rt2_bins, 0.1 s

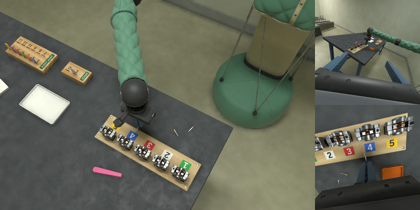R 907 -222 75, 3 0 -100, 10 -100 0, 4. L 584 354 317, 49 -85 -20, -86 -51 5, 110. Camera 1220 113 1056, -37 -29 -88, -56 83 -4

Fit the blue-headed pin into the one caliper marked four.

0 133 126 128 129 129 127 255 128 128 128 128 128 128 0
